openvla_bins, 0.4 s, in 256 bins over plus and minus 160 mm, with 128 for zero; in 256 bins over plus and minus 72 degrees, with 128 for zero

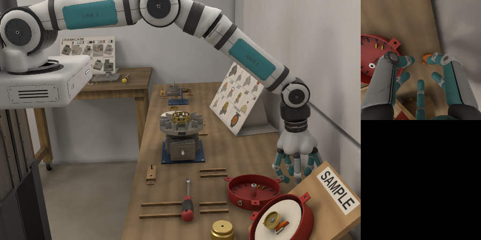R 336 161 1057, 16 93 34, 30 28 -91, 53, tips 0 -35 146, 33 -11 146, 20 28 145, -20 27 146, -33 -11 145. Base. Camera 1446, -4 -94 -34

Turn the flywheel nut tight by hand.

144 146 122 127 127 127 93 128 128 128 128 128 128 128 128 128 128 128 128 128 128 128 128 128 128
